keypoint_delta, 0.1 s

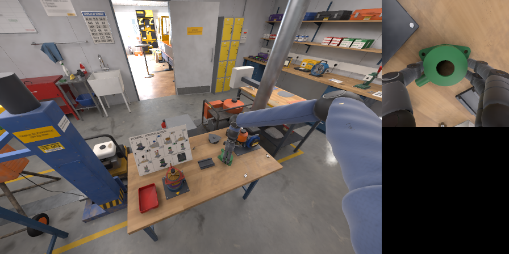R 291 848 653, 0 100 -1, -39 -1 -92, 91, tips 0 -58 177, 15 56 178, -15 55 178. Base. Camera 884, 0 64 77, 100 0 0

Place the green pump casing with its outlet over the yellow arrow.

R500489500494500487506500514t500522498i500482499m500484499 B500500500
